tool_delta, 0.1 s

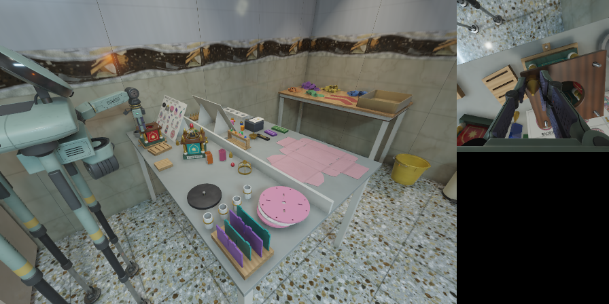R -627 513 1238, 0 100 0, -36 0 93, 23. Base. Camera 663, -2 51 86, 100 4 0

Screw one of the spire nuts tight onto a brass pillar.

R500499500500500504490 B500500500
